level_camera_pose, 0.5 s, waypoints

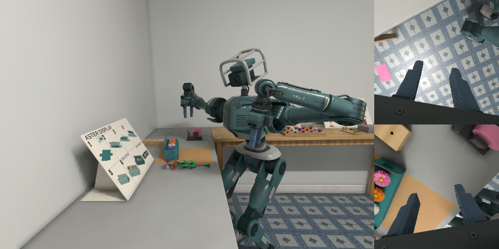R 2 196 1354, -2 100 0, 72 1 70, 53. L 254 213 693, -10 99 11, 69 -1 72, 40. Base. Camera 416, -1 19 98, 100 4 0
R501549588498600500572501570053 L563553423490599511569499572040 B500500500

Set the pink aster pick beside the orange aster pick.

done
